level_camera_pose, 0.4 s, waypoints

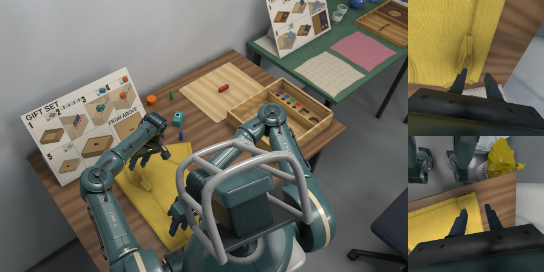R -74 1064 514, -32 91 -25, -70 -40 -59, 40. L -233 1068 762, -39 91 -16, -71 -40 -58, 40. Base. Camera 1172, 0 76 64, 100 -1 0
R481766378468591475430460441040 L442767441461591484429460442040 B500500500

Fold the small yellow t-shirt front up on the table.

R478761375487599490425484436040 L433762433480598499424484437040
